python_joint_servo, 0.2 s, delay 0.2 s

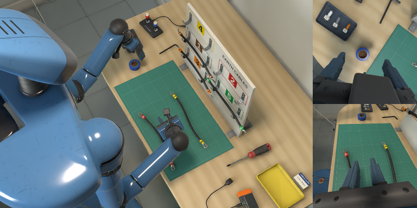R joints -3 -7 111 48 -80 100, 451 -36 854, 29 74 -60, 96 -20 21, 27. L joints 12 14 105 2 -103 1, 552 307 878, 27 3 -96, 20 -98 3, 94. Torso joints 651. Base. Camera -117 -750 2544, 30 40 -86, 78 -62 -2
right.servo_j([-0.045, -0.129, 1.934, 0.837, -1.396, 1.740])
right.gripper.move(0.027)
left.servo_j([0.204, 0.245, 1.827, 0.028, -1.797, 0.011])
left.gripper.move(0.094)
torso.move(0.651)
base.move(0.000, 0.000, 0.000)

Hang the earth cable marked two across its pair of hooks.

right.servo_j([0.027, -0.150, 1.896, 0.846, -1.578, 1.781])
